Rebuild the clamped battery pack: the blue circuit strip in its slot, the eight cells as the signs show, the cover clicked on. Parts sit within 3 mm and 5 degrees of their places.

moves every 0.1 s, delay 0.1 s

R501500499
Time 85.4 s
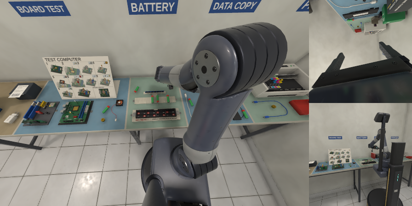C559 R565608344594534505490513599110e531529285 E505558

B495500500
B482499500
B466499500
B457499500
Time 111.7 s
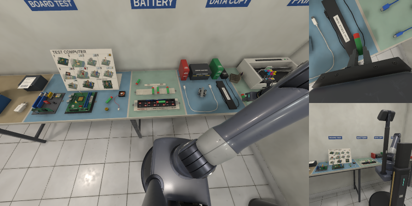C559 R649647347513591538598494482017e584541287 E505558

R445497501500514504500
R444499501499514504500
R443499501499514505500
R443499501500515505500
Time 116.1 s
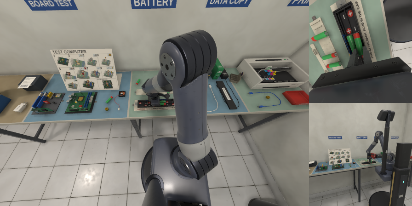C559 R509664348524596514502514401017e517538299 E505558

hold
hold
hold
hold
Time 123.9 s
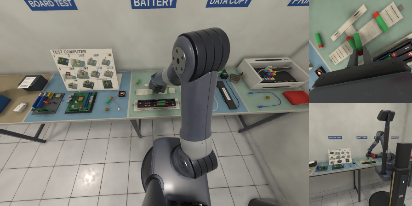C559 R504657371499593537592515465017e524537301 E505558

R493494489499519504500
R494495489499520504500
R494496489499520503500
R493497489500519503500
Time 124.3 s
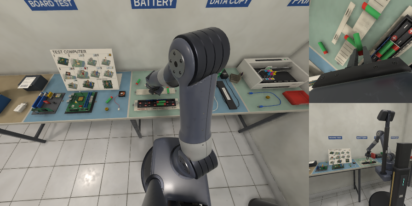C559 R501655366505594535577519439017e521536298 E505558

R493498489501519503500
R494499489501519503500
R494501489501519503500
R493502489501519503500
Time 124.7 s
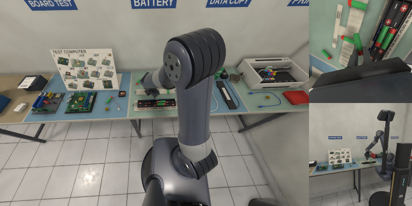C559 R498655362511593534556523420017e518536296 E505558

R493503489501519503500
R494503489502519503500
R494504488502520503500
R493505488502520503500
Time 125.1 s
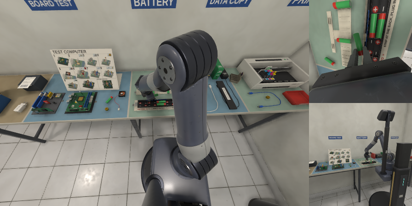C559 R495657357516593532530526408017e515537296 E505558

R493505489502519502500
R494504490503518502500
R495503491503515502500
R497502493502510501500
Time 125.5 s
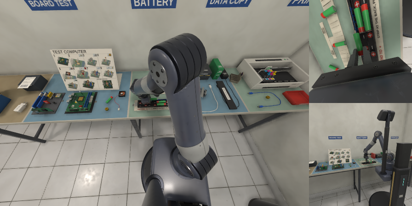C559 R492659353522593530504530405017e511538296 E505558

R499501496501505501500
R500500499500502501500
R501499499500501500500
hold
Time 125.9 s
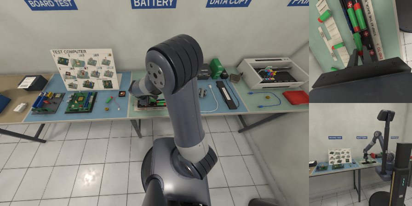C559 R491659352523593530499531405017e510539296 E505558

hold
R501504500500500501500
R500508500500500502500
R501510500
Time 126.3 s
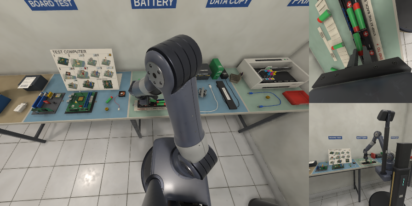C559 R491661352522593530499531405017e509539297 E505558

R502508500
R502506500
R502504500
R503502499
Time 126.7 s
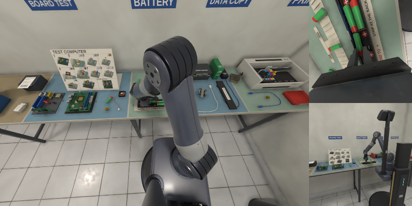C559 R491664352522593530499531405017e508541298 E505558

R503500499500500500510
R502499500500500500507
hold
hold
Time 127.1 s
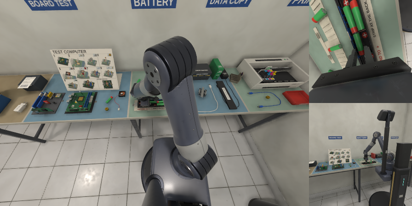C559 R492665352522593530499531405024e508541298 E505558

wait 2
R502495499492500500500
R502491498485500500484
R501493499489500500500
hold
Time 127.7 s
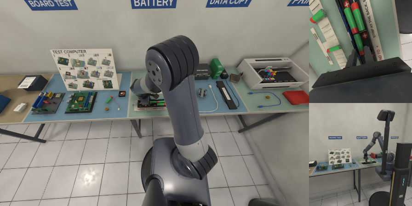C559 R492662352522596518499518402018e510541300 E505558

R501499499
R501499499
R501502499
R501506499
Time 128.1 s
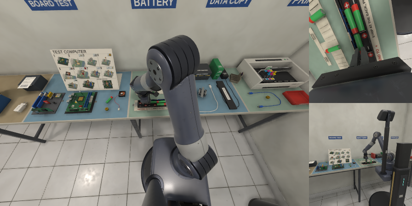C559 R492662352522596517499517402006e510541300 E505558

R501507499
R501506500
R501506500
hold
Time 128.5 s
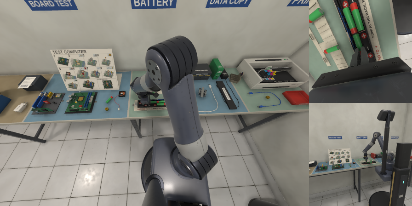C558 R492664352522596517499518402006e509542301 E505558

hold
R501498500
R501491500499499500522
R501483502499496501500
R502480504500492501500
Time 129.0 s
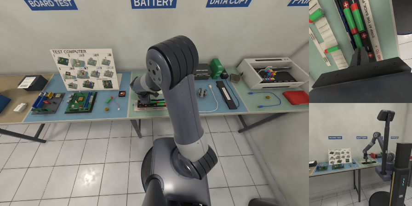C559 R492662352522596516500517401015e511540299 E505558

R503486507500487500500
R503492509499484500500
R503495510499482501500
R504495510499481501500
